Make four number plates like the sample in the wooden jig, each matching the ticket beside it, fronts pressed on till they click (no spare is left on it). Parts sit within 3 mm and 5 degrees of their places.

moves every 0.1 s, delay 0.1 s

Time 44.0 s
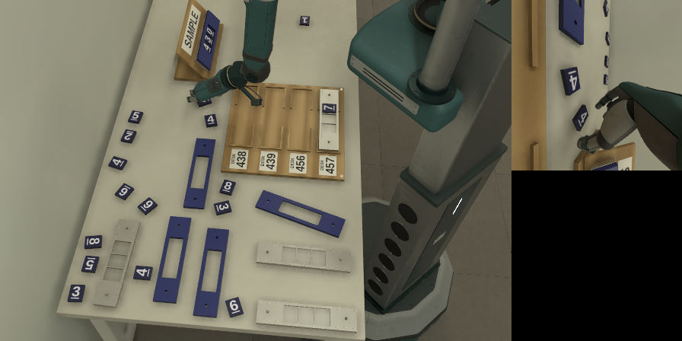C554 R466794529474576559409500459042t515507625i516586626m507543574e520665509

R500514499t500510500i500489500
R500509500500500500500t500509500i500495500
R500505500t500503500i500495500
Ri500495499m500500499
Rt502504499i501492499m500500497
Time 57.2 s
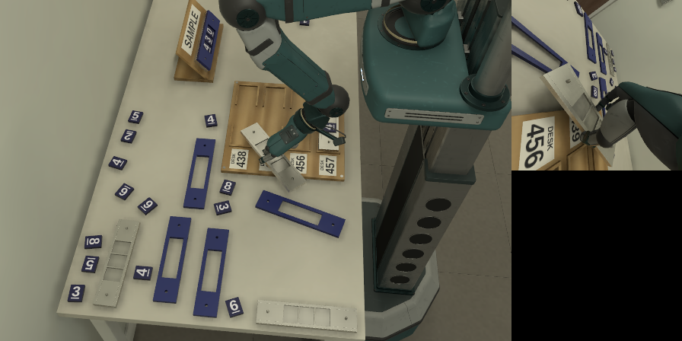C554 R517786471478591534416500445031t516516624i515579625m506545563e500664465

R514499549502520500500
R517500547501521500500
R519501545501521500500
R520502544501521500500
R522504541501520500500
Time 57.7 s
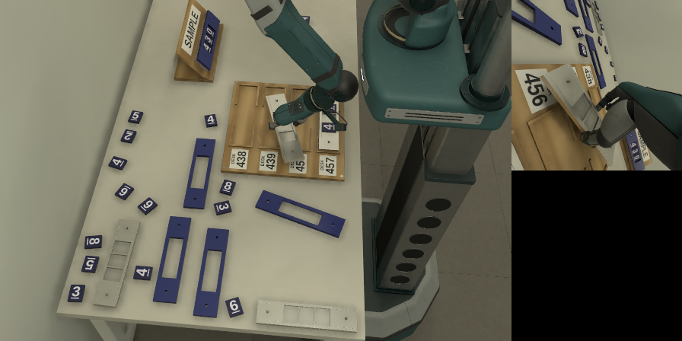C554 R526786496492591541402500480031t516516624i515579625m506545563e502668498

R523507537501519500500
R521511526501515500500
R518513516501510500500
R511508508501505500500
hold
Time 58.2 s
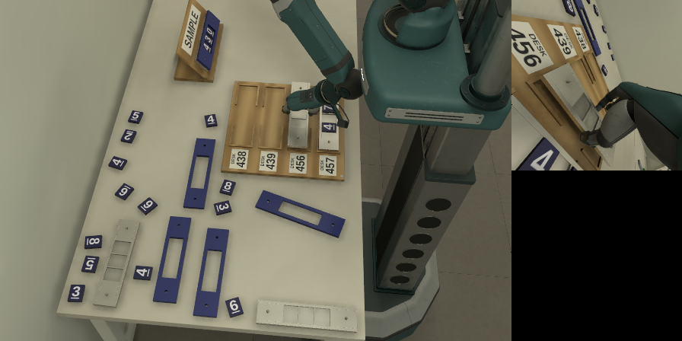C554 R535791510503591542400500506031t516516624i515579625m506545563e514675521

hold
hold
R501500500501499500500
R501501500502498500500
R500502500
R500503500501499500500
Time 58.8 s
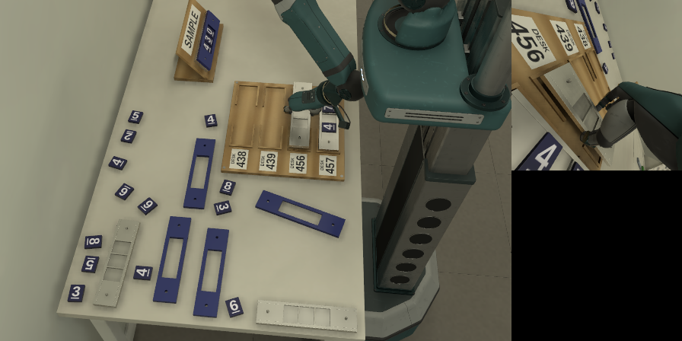C554 R537792511503590544400500507031t516516624i515579625m506545563e515677522

R500502500
R500502500t499517497
R500506500
R501509501
R501506501
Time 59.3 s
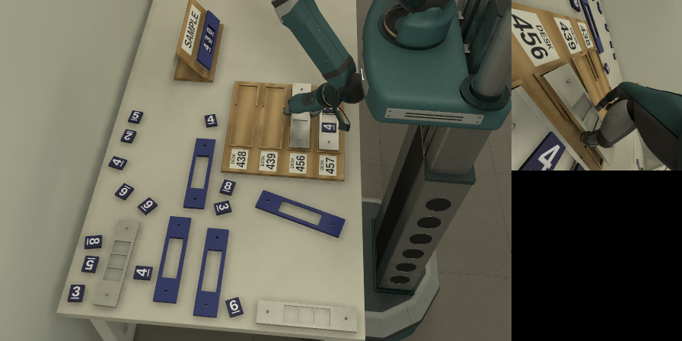C554 R537794511503589545400500506031t515516624i515579625m506545563e515679522

R500502500
hold
hold
Rt500513498i502488498
R500498500t500504500i501496500
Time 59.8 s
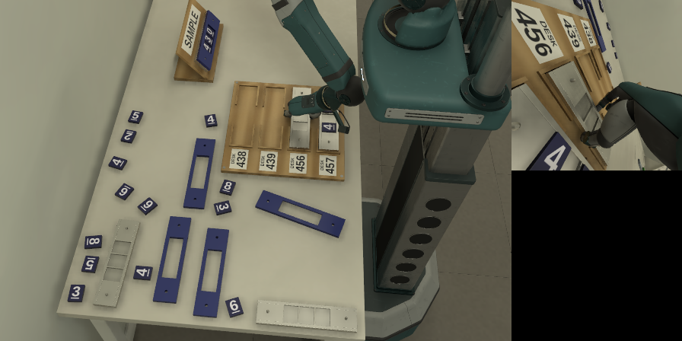C554 R537796511503589545400500506031t515516624i515579625m506545563e516680522

Rt500499500i500501500
R500496499t499497500i499503500
R498490495500498500500t499495500i499505500
R496484489500495500500t500484500i500515500m500499505
R493485478500489500500t500486500i500512500m500499506
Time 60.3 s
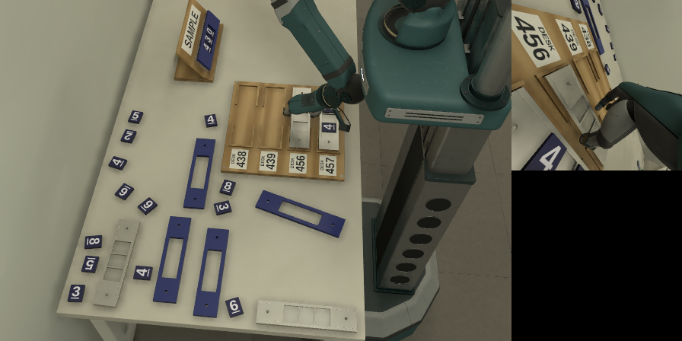C554 R536793510502590545400500504038t514511625i515584625m506545563e515679521

R490489467499484500500t501491500m500500506
R489493461499481500500i500501500m500500506
R489496460499480500500m500500506
R489497459498480500500
R489497459498480500500
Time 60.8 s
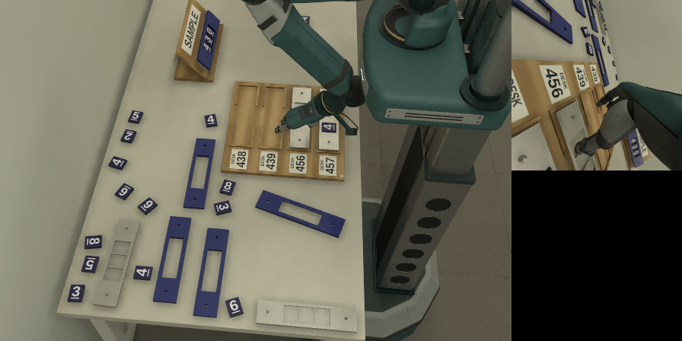C554 R531788492488590542404500473054t515500625i515594625m506544573e504676499

R489497458498480500500
R489498457498480499500
R490498456498480499500
R490498453498480499500
R490498450498481499500
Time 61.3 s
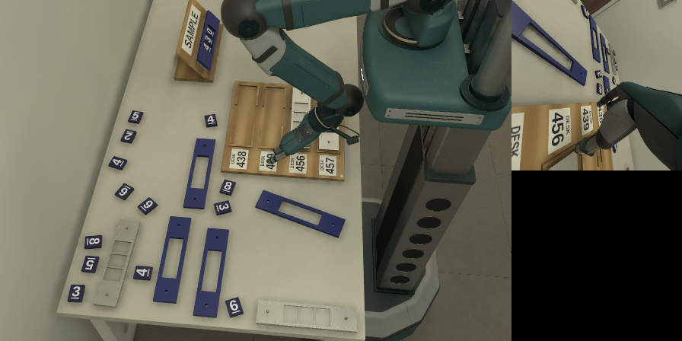C554 R524787469475591533420500440054t515500625i515594626m506544574e500671466

R491499447498481499500
R492499443498481499500
R493499438498481498500
R495499435498482498500
R497499433498483498500
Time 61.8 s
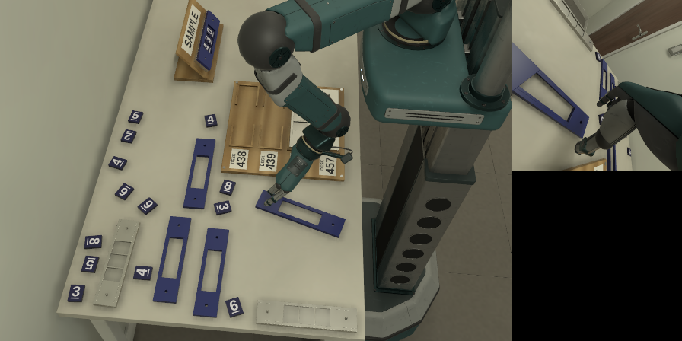C554 R519786438468593520446500416054t515500625i515594626m506544574e510660435

R500499433498485497500
R504499432498486497500
R508500433499487497500
R511501433499488497500
R516502434499489497500
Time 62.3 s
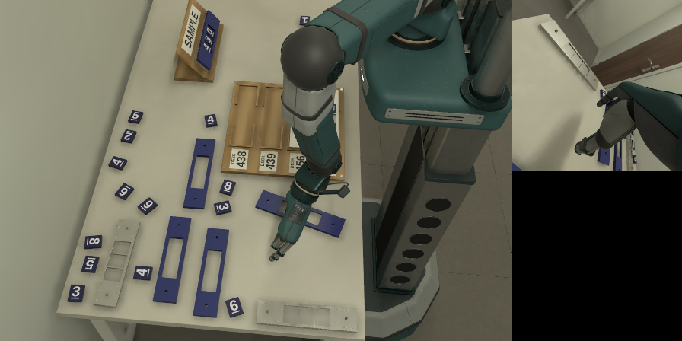C554 R520786403468594510470500405054t515500625i515594626m506544574e527650413

R521503436499489497500
R525506438499490497500
R528509444499491497500
R525513458500493497500
R519515473500495498500
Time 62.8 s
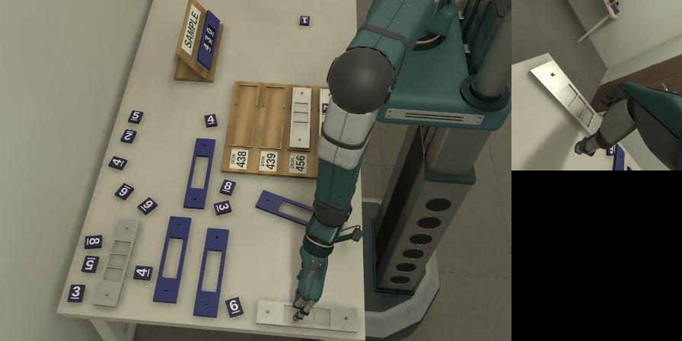C554 R531790371472596503489500401054t515500625i515594626m506544574e545650401

R510510487
R505504496
hold
hold
hold
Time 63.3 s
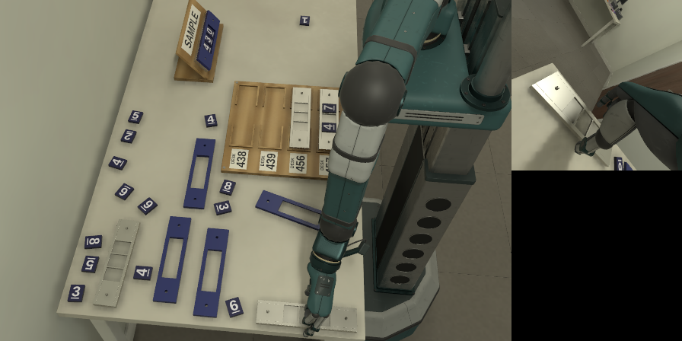C554 R535794366474596502492500400054t515500625i515594626m506544574e550654398

hold
R500507500t500511500i501489500
R500514500
R500514500t499510500i500490500
R500509500t500509500i500490500
R500505501t500509500i500495500
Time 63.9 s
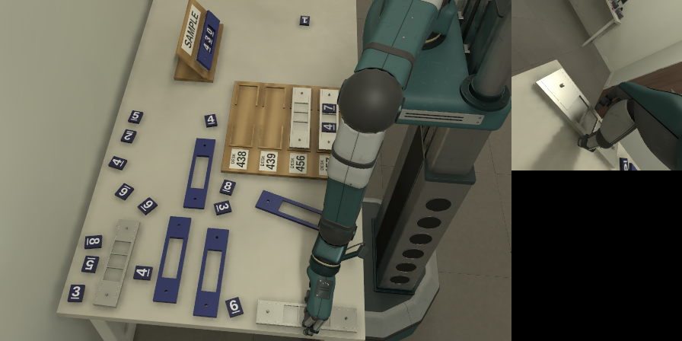C554 R535798365474596503492500400039t515510625i515583626m506544574e550658398

Rt500497500i500495500
Rt500498500i500498500
Rt501503499i501492499m500500499
R500499501500500500500t501511498i501487498m500500497
R499488502t502515498i502484497
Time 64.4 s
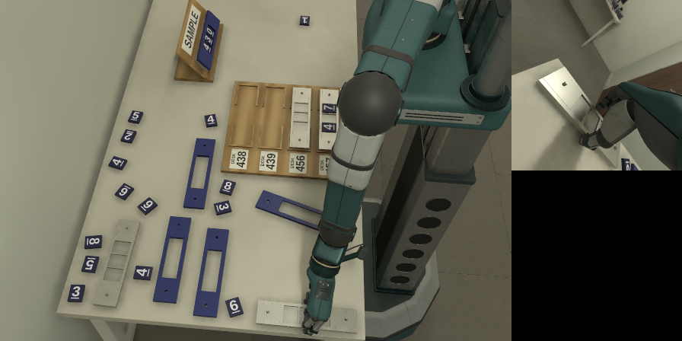C554 R535799365473596502492500400035t514512625i515579626m506544574e550659398

R496475504500501500500m500500497
R486467516500504500500t501517498i502483497m500500497
R474467532500508501500t500517498m500500497
R466479547500512501500m500500497
R464492556500514501500m500500497
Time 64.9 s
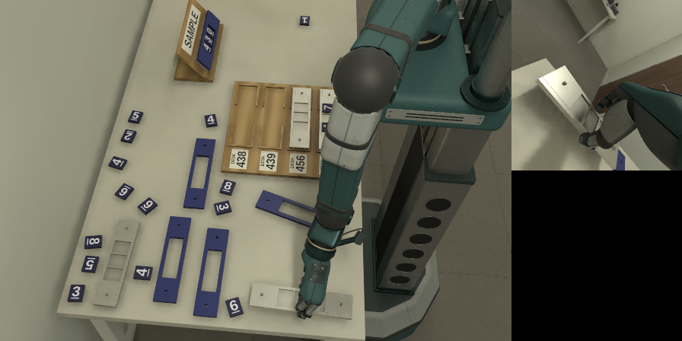C554 R530787373473596504486500401032t516513624i516576625m506544569e545647401

R466498561501515501500
R469499563501516501500m500500497
R473500566500517501500
R476500568501517501500
R481500569501517501500m500501498
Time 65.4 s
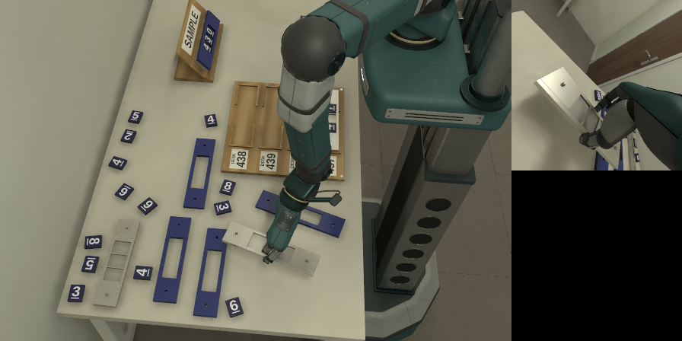C554 R513785404474596511459499409032t515513624i516576625m506544565e525646416

R485500570501518501500
R490500572501519501500
R493500572501520501500
R496500571501521501500
R499500569501521501500
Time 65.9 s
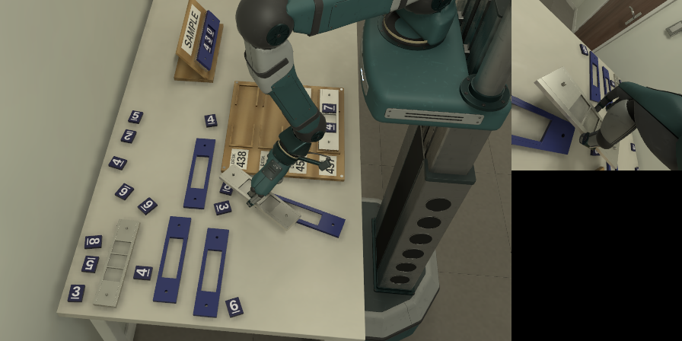C554 R507785440479596520430500428033t515513624i516576625m506545563e507651440

R502500567502521501500
R504500565502521500500
R506500563501522500500
R508500562501522500500
R509500560502521501500
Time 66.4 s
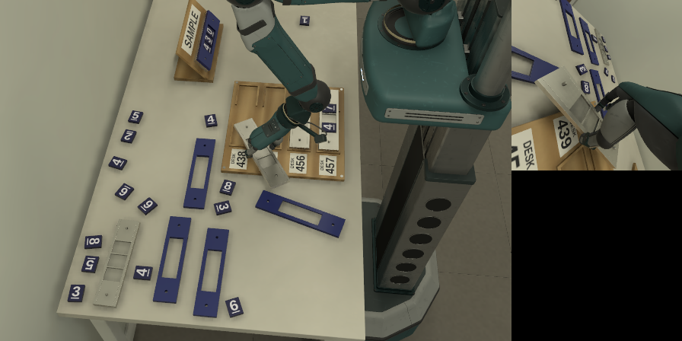C554 R509785474488595528408500460033t515513624i516576625m506545563e499655473

R510500559502521501500
R512503558501521500500
R513506556501520500500
R511512545501516500500
R508516531501511500500
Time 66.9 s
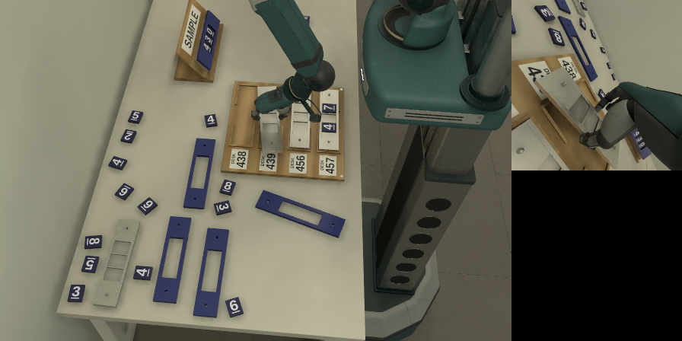C554 R514786504499595532400500497033t515513624i516576625m506545563e505657507

R505512517501506500500
hold
hold
hold
hold
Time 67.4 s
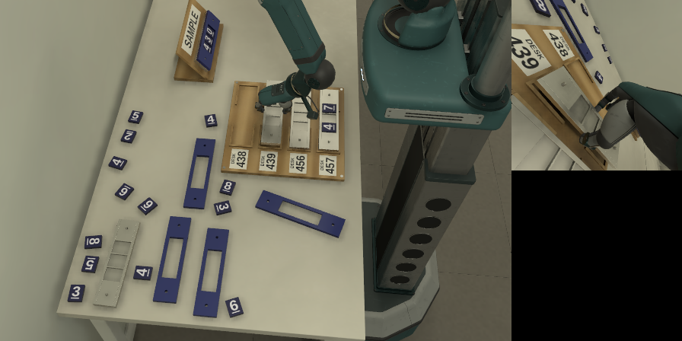C554 R517791512502595532400500508033t515513624i516576625m506545563e509661515

hold
R499501500
R498504500
R498506500
R499507500
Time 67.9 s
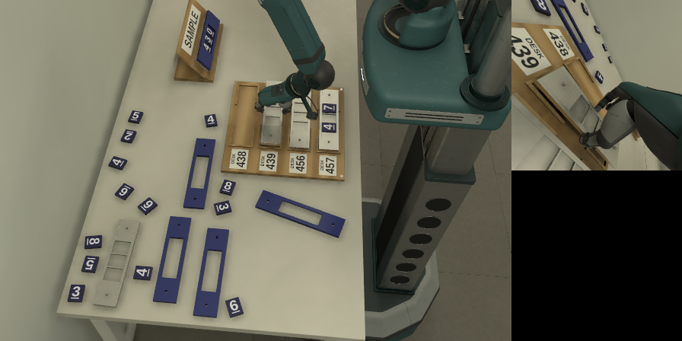C554 R516792512502595532400500508033t515513624i516576625m506545563e509662515

R501507500
R501507500
hold
hold
hold
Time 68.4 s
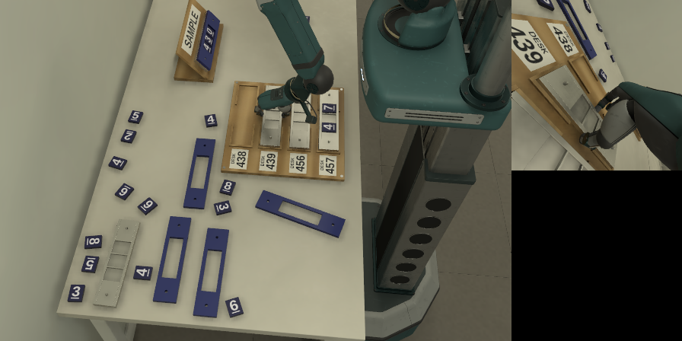C554 R516796512502595533400500508033t515513624i516576625m506545563e509666515

hold
hold
R500499499
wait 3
Rt501509499i500492499
R501499500t499500500i500499500
R501498500t500498500i500502500
R500496499t500496500i501504500
R496488495499499500500t500490500i500512500m500499503
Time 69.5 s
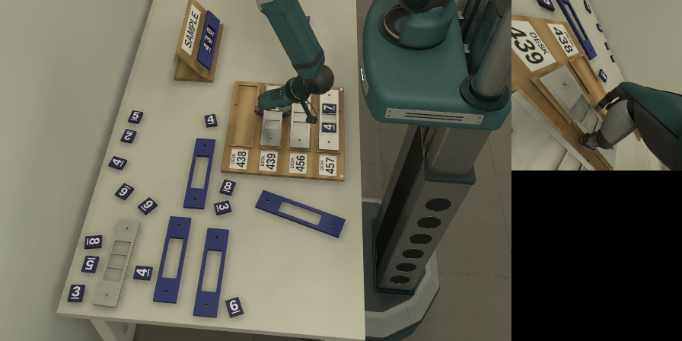C554 R516795512502595532400500508035t515511624i515578625m506545563e509665515

R490482488498498501500t500487500i500516500m500499507
R477482473495495502500t500491500i499512500m500498507
R465487459492492503500m500499507
R459491450491492504500m500500505
R457494447490493503500t500501500
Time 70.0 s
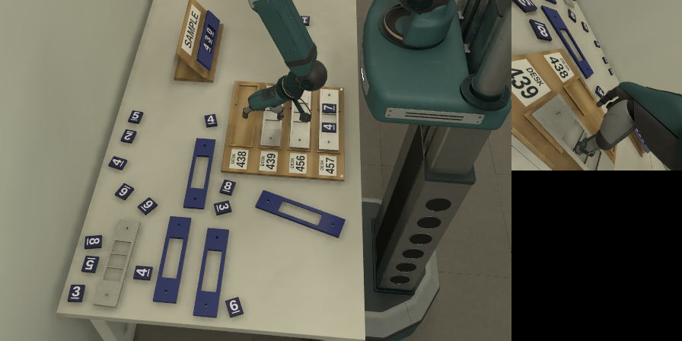C554 R507788501497597526400497501054t515499624i515594625m506543570e504656503

R457496447489494502500
R455497446489495502500m500500501
R455498445489497502500
R456499445489498501500
R456500445489499500500
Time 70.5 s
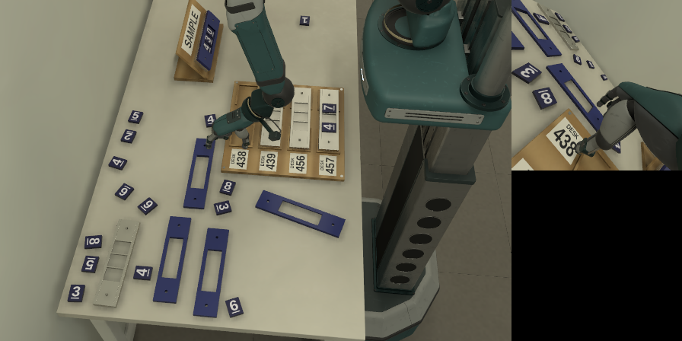C554 R484786473492599507401492492054t515500624i515594625m506543574e500649476

R456499446489501500500
R456499446489502500500
R456500446489502499500
R456501446489503499500
R456501447489504499500
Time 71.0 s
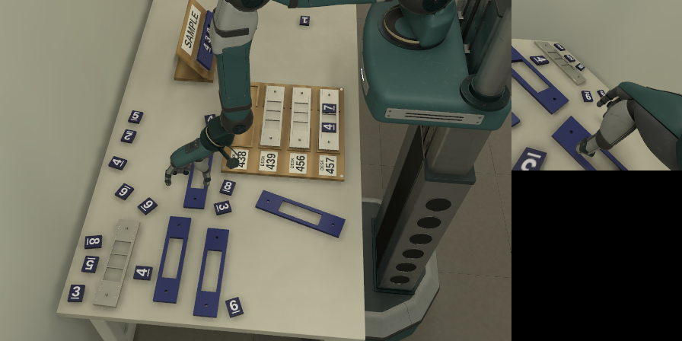C554 R460786444493599487400492495054t515500624i515594625m506543574e502649458

R456502447489505498500
R456503448489505498500
R457505450490505498500
R460506454490505498500
R466508460491505498500
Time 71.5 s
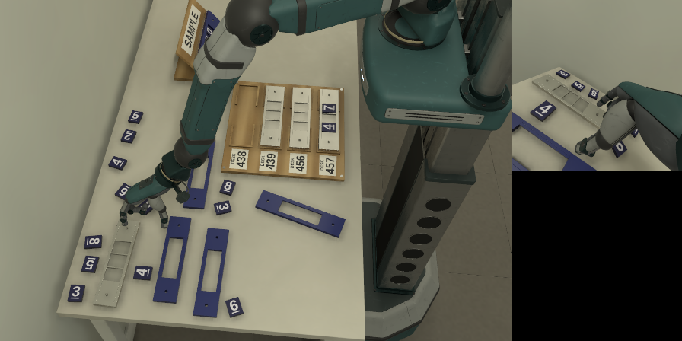C554 R436788415495595468400496504054t515500624i515594625m506543574e504661447

R472510468493504499500
R480512479495503500500
R488512489497502500500
R495508497
hold
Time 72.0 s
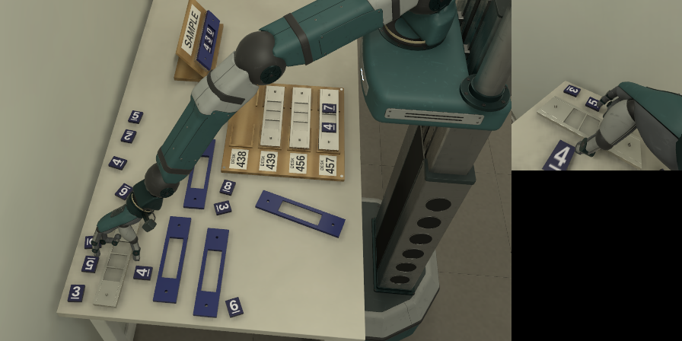C554 R424792399496591459401500511054t515500624i515594625m506543574e508680443

R500501501
hold
hold
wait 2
R499500501
hold
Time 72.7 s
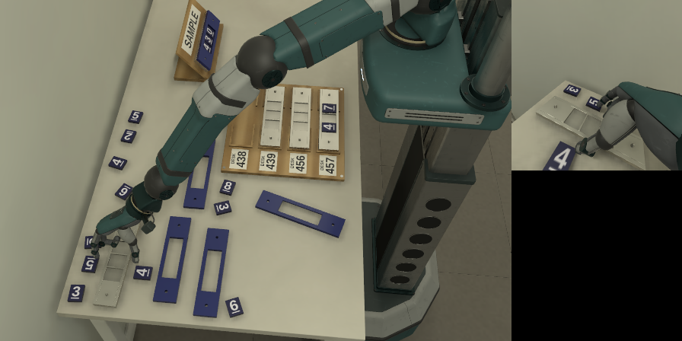C554 R423794399495591458401500511054t515500624i515594625m506543574e508681444

R499500501
hold
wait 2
R500507500t500512500i500488500
R500514500
R501514501t500511500i500488500
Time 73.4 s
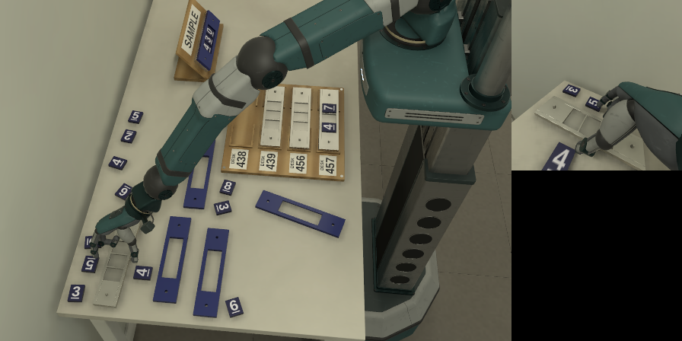C554 R423794399495591458401500511053t515500624i515594625m506543574e509683444

R500509501t500510500
Rt500503500i500495500
R500501500t500498500i500495500
Rt500502500i501495500
Rt501509499i501490499m500500497
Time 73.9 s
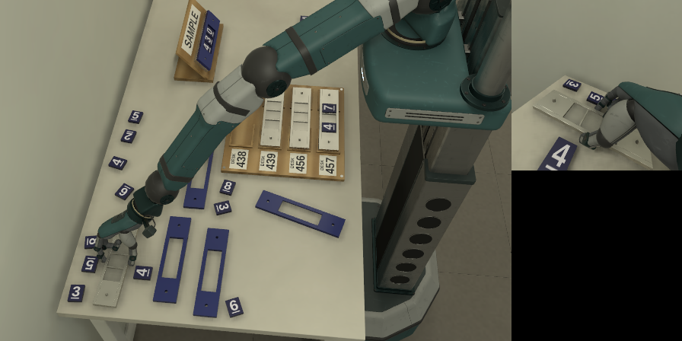C554 R423799399495591458401500511034t515513625i515579625m506543574e510689445

R501500501t501516498i502486498
R501492501m500500497
R500483503500501500500t500517497i501483497m500500497
R502476516499503500500t501517498m500500497
R508476533500505500500m500500497
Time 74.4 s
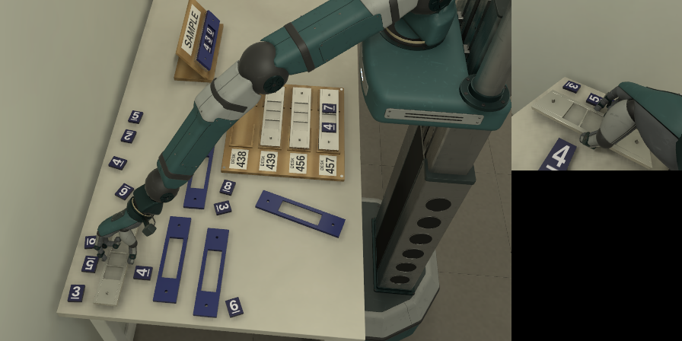C554 R423796400495591458401500512031t515514624i515578626m506543570e509684444

R513481550500507500500m500500497
R516488562500509500500
R517494568500510500500m500500497
R517497569501511499500
R518499570500511499500
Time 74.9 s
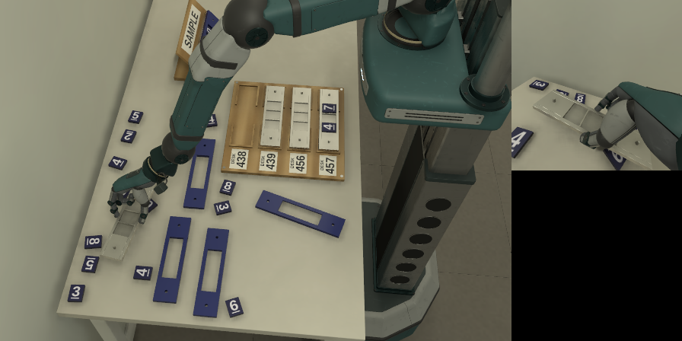C554 R429788427489590459403500526031t515514624i514578625m506544566e502663454

R518500570500512500500m500501498
R518501571500513500500
R517503571500513500500
R517509569501513499500
R516516564501512499500
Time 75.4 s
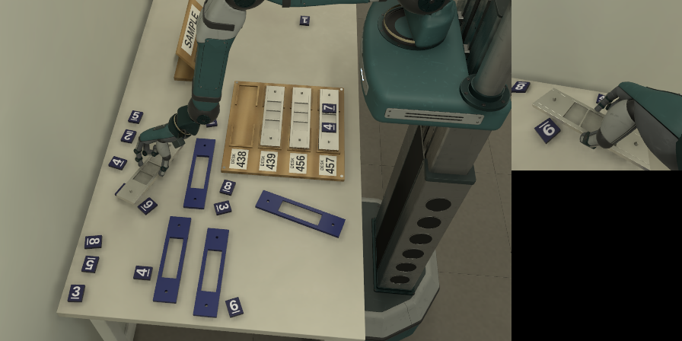C554 R438788463480590462412500547032t515514624i514578625m506544563e499657473

R510523544500508500500
R505527522502503499500
R501518507508492496500
R498505502514483492500
R497500500517479491500
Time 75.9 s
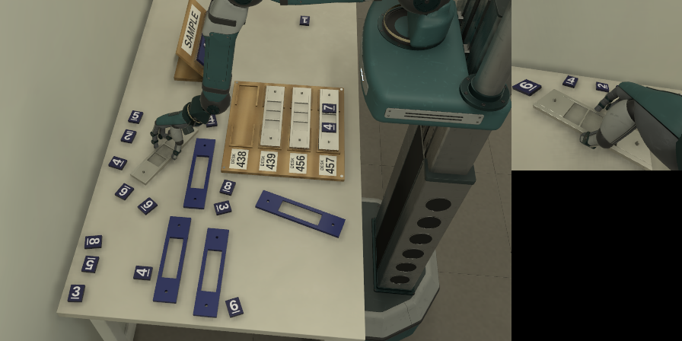C554 R443799482478592467417500556032t515514624i514577625m506545563e500666484

R498500498517477493500
R499500496517477495500
R499500495516477496500t497517497
R499500495516477497500
R499500496516477499500
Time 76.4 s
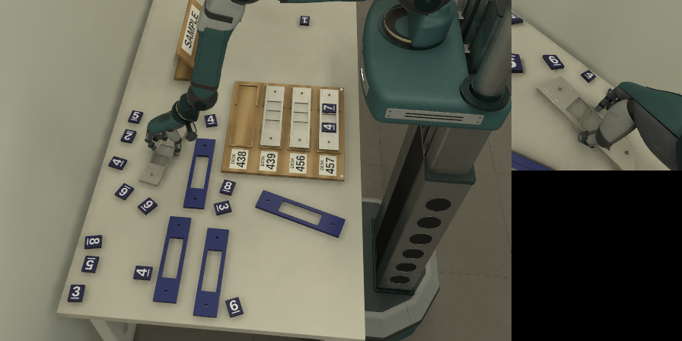C554 R443799482499600495401500515032t518514625i514577625m506545563e500663482

R500500496516478501500
R501501496515479502500t497516497i503483497
R501501497509487501500
R500499498503495500500
R500489499
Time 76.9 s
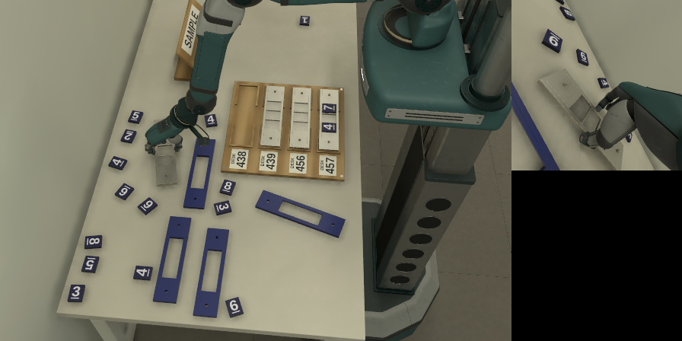C554 R443799482496598520402500479032t515514624i515577625m506545563e499663480

R502477501500500500500
R510464506500501500500
R521460512501502500500t501517498
R534468521501504500500
R546481528501506500500
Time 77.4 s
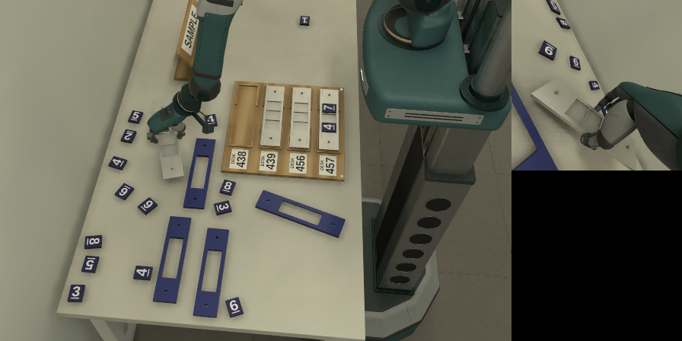C554 R447786484495598521402500479032t513514624i515577625m506545563e500649481

R553491532501507500500
R554496533502507500500
R554500534502508499500
R554502534502509499500t502517498
R552504533501510500500
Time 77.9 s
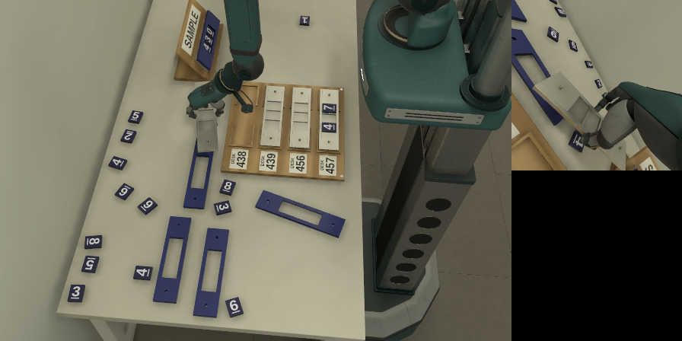C554 R474781500498597524400500491032t513514624i515577625m506545563e503640494

R549508531501510500500
R538513524501508499500
R525515516501505499500
R512510509501503500500
R504503504t502518497i501484497
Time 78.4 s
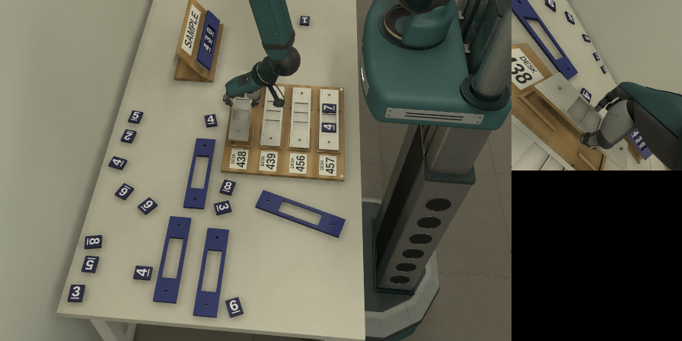C554 R496786513502597526400500507032t514514624i515577625m506545563e507648508

hold
R501499501
Rt502517498
hold
R500500499500499500500
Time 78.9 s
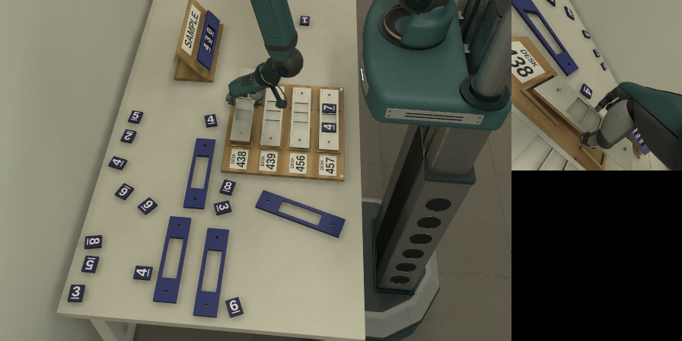C554 R497787514502597526400500508032t515514624i515577625m506545563e507649509

R499502497501498500500
R499503497501497500500
R499504498
R500505500
R500505500500500500500
